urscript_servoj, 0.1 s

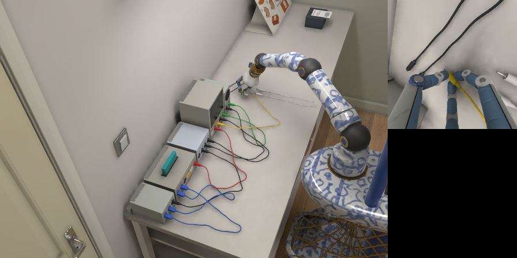R joints 41 63 11 57 4 40 145, 658 -372 836, 40 -4 -92, -91 9 -40, 12, tips 0 -16 146, 11 6 145, -12 6 145. Torso joints 513. Base. Camera 68 1230 2287, 35 -61 -71, -90 -43 -8
servoj([0.7203, 1.1058, 0.1975, 0.9893, 0.0635, 0.7029, 2.5320])
rq_move(233)
set_thumb([0.000, -0.016, 0.146])
set_index([0.011, 0.006, 0.145])
set_middle([-0.012, 0.006, 0.145])
set_torso([0.513])
set_base([0.000, 0.000, 0.0000])

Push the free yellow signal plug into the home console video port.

servoj([0.7200, 1.1041, 0.1980, 0.9874, 0.0649, 0.7059, 2.5326])
rq_move(255)
set_thumb([0.000, -0.011, 0.143])
set_index([0.002, 0.002, 0.141])
set_middle([-0.003, 0.002, 0.141])
set_base([0.000, 0.000, -0.0002])
